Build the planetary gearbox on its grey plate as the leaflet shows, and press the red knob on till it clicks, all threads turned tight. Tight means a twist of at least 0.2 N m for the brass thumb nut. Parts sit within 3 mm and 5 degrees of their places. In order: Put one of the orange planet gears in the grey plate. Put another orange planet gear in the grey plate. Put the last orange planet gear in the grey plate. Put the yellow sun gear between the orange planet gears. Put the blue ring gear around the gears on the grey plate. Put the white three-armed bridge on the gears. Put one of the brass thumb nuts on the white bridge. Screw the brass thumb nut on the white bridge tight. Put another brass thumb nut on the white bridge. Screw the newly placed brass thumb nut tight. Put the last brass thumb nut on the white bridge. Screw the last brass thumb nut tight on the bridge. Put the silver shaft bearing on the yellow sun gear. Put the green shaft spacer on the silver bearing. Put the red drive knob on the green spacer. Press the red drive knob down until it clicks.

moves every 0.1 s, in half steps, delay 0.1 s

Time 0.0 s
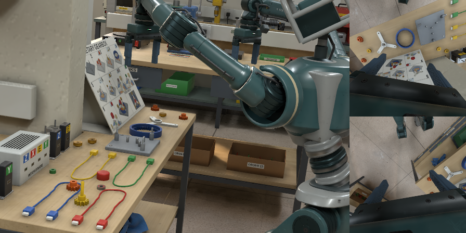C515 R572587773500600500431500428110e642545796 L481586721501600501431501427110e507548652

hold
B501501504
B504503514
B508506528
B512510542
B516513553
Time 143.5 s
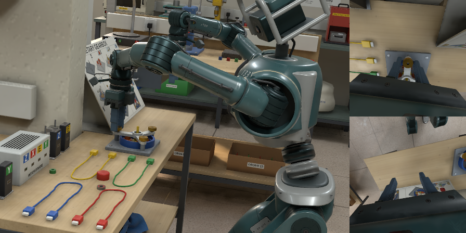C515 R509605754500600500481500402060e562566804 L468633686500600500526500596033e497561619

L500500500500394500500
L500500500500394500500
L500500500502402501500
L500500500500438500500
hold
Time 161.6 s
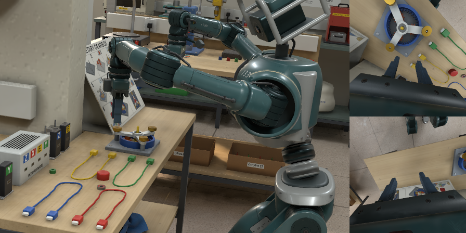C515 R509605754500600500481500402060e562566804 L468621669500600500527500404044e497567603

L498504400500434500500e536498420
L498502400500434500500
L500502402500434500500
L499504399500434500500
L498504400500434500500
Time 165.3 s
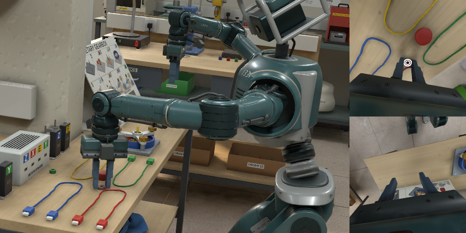C515 R509605754500600500481500402060e562566804 L467644594500600500596500529020e531583555

L500450500
L499420502500506500500
L500404507498516499500
L505408529500532500500
L510426556500548500500
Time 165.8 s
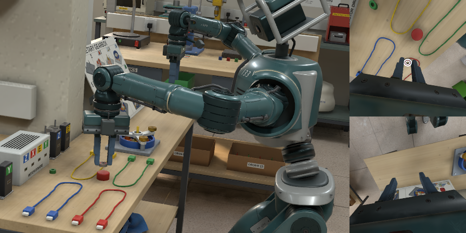C515 R509605754500600500481500402060e562566804 L467626595500600500598501521020e531579556

L515458579498556499500e472470524
L518484595500558497500e464472530
L519496600501558498500e462476534
L519500603501556498500
L519502603500556500500
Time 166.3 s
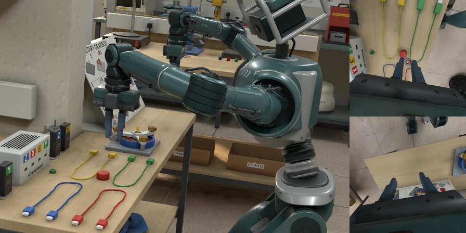C515 R509605754500600500481500402060e562566804 L472618619500600500595500469020e523572563

L521502604502558501500
L521500604503558500500
L521500601501558498500e455478562
L519500603500558500500
L519498603500556500500
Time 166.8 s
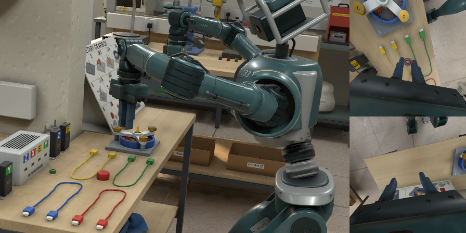C515 R509605754500600500481500402060e562566804 L477618647500600500565500424020e511567577

L519500603500554500500
L521500601500550500500
L519502603501530498500e470488585
L519504600503510500500e477486586
L514520574
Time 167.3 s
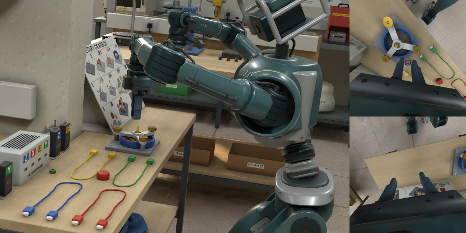C515 R509605754500600500481500402060e562566804 L482618675501600499531499405020e500563599

L510534546
L504534518
L501522506
L500510500
hold
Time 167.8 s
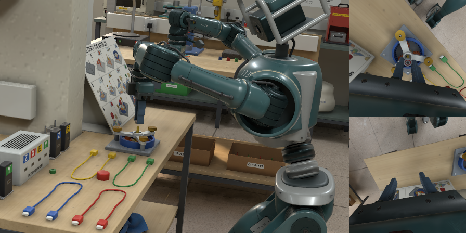C515 R509605754500600500481500402060e562566804 L484625684500600500531500405020e497565609

hold
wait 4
L498504499
L498510499
L501518498
L501522498
